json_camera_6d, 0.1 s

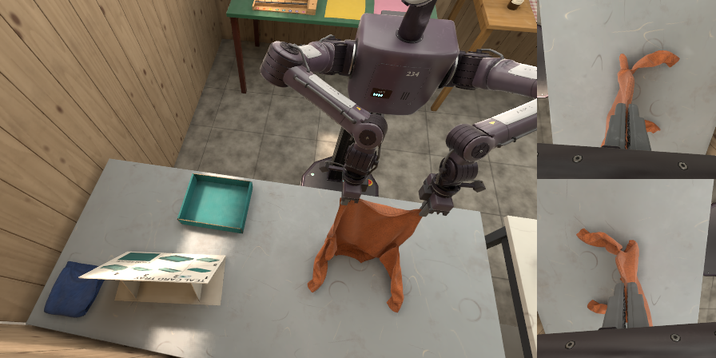R 242 67 935, 1 60 80, 17 -79 59, 3. L 480 101 910, 0 61 80, -17 79 -60, 2. Base. Camera 1231, -3 -47 -88
{"right": {"position": [0.242, 0.067, 0.935], "rotation": [-0.986, -0.132, 0.106, 0.169, -0.790, 0.589], "gripper": 0.003}, "left": {"position": [0.480, 0.101, 0.910], "rotation": [0.986, 0.132, -0.102, -0.167, 0.785, -0.596], "gripper": 0.002}, "base": [0.000, 0.000, 0.000]}

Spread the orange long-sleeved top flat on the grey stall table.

{"right": {"position": [0.243, 0.047, 0.916], "rotation": [-0.986, -0.135, 0.099, 0.168, -0.806, 0.567], "gripper": 0.000}, "left": {"position": [0.480, 0.080, 0.891], "rotation": [0.986, 0.131, -0.105, -0.168, 0.802, -0.573], "gripper": 0.000}, "base": [0.000, 0.000, 0.000]}
